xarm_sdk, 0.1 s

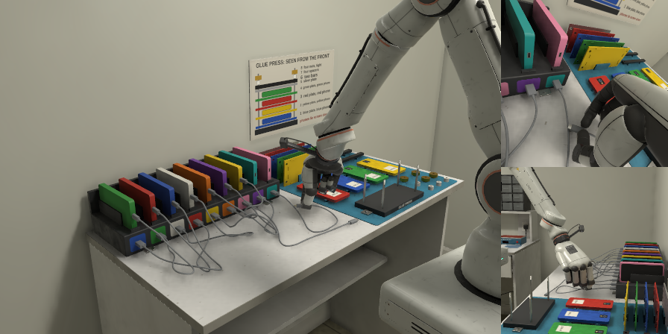R 651 -36 19, 10 15 -98, 75 -66 -2, 0, tips 24 51 155, 26 77 157, 9 64 90, -14 61 80, -31 59 72. Base. Camera -288 748 572, 79 -51 -34, -55 -84 -2
arm.set_servo_cartesian([651.1, -35.8, 18.9, -178.8, -10.5, 48.5])
arm.set_gripper_position(0)
arm.move_thumb(24.4, 50.6, 154.8)
arm.move_index(26.5, 77.2, 157.2)
arm.move_middle(9.1, 64.1, 89.6)
arm.move_ring(-14.4, 61.2, 80.2)
arm.move_little(-31.3, 59.5, 72.4)
base.move(0.0, 0.0, 0.0)

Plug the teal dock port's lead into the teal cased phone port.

arm.set_servo_cartesian([644.6, -30.7, 20.3, -177.4, -10.7, 57.4])
arm.move_thumb(25.3, 59.1, 150.8)
arm.move_index(28.1, 68.8, 152.6)
arm.move_middle(9.1, 64.1, 88.6)
arm.move_ring(-14.5, 61.3, 79.6)
arm.move_little(-30.8, 59.5, 72.3)
base.move(0.1, 0.0, 0.0)
